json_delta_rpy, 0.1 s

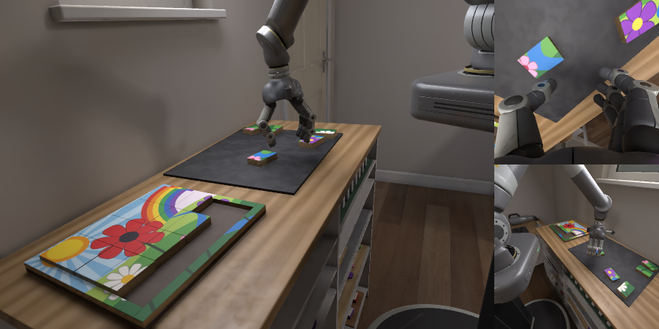R 476 252 89, -3 -9 -100, -31 -95 9, 73, tips 0 -49 176, 30 47 178, 0 47 178, -30 47 178. Base. Camera -306 838 385, 81 -46 -36, -52 -85 -8

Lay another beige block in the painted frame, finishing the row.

{"arm": {"position": {"x": 10.4, "y": -22.9, "z": -0.3}, "rotation": {"roll": 0.3, "pitch": -0.1, "yaw": -7.7}, "grip": 0.49}}
